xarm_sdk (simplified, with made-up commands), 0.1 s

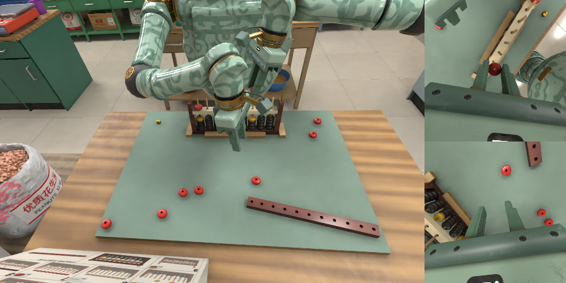R 486 12 124, 4 15 -99, 95 -32 -1, 36. L 343 53 193, 9 -25 -97, -94 -34 0, 24. Base. Camera 902 6 563, -68 -11 -73, -8 99 -8
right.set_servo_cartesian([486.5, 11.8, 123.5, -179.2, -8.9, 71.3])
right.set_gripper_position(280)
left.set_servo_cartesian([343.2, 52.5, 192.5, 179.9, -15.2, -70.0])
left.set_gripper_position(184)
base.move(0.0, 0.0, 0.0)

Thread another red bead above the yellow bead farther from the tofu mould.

right.set_servo_cartesian([517.8, 38.7, 93.0, -180.1, -9.4, 70.7])
left.set_servo_cartesian([343.4, 52.6, 192.6, 179.9, -15.2, -70.0])
left.set_gripper_position(0)
base.move(0.1, -0.1, 0.0)
